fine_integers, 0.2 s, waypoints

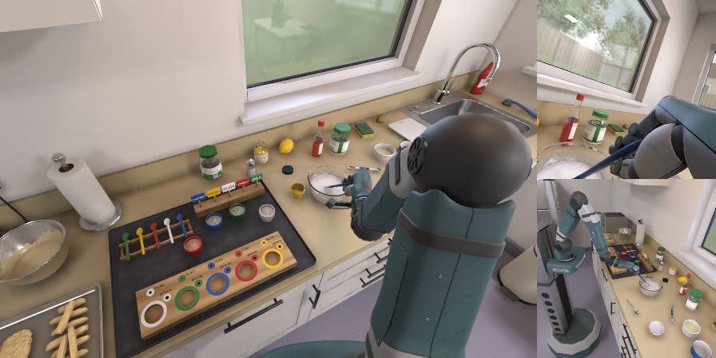R 584 -97 169, 66 11 -74, 68 -52 52, 0, tips 14 36 124, 26 51 126, 7 44 124. Base. Head -2 44. Camera 22 171 752, 71 -2 -70, -3 -100 0
58389,-9659,16854,23440,13738,9772,0,1404,3598,12359,2600,5088,12587,687,4417,12386,0,0,0,-280,7765

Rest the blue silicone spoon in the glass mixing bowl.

58388,-9656,14553,23365,13738,9823,0,1873,5287,11753,2194,4252,12239,574,4017,12159,-7,0,-1,-278,7765
